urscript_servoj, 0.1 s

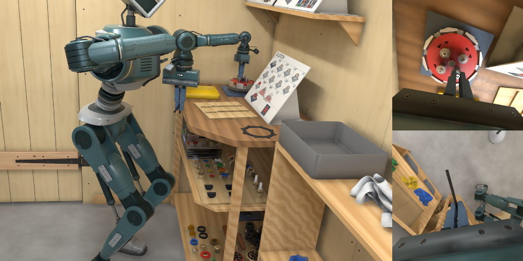R joints 129 74 -113 112 -75 100 -60, 382 -356 1027, 0 0 -100, -99 -13 0, 4. L joints 73 81 -62 67 -97 99 -167, 398 628 946, 0 0 -100, 47 -88 0, 8. Torso joints 345. Base. Camera 758 -1472 1388, -25 90 -35, 95 30 7
servoj([2.2561, 1.2831, -1.9797, 1.9599, -1.3054, 1.7369, -1.0431]) # right
rq_move(246) # right
servoj([1.2656, 1.4089, -1.0748, 1.1650, -1.6889, 1.7323, -2.9153]) # left
rq_move(236) # left
set_torso([0.345])
set_base([0.000, 0.000, 0.0000])

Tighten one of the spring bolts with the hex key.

rq_move(254) # right
rq_move(201) # left
set_base([0.000, 0.000, 0.0005])
